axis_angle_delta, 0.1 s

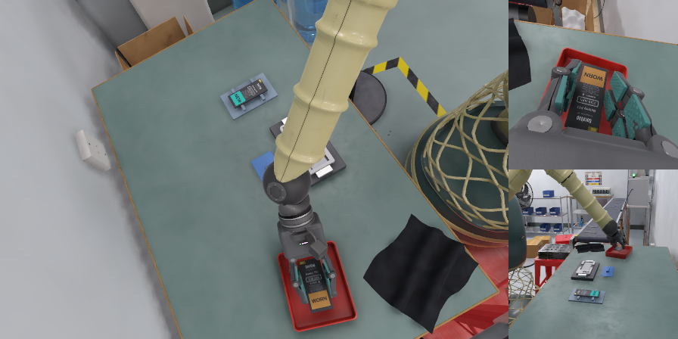R 822 50 65, 21 74 -64, 96 -27 0, 45. Camera 827 62 770, -2 -39 -92, -87 47 -18

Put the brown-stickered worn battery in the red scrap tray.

position: 0.0 0.0 -1.2; gripper: 3.9
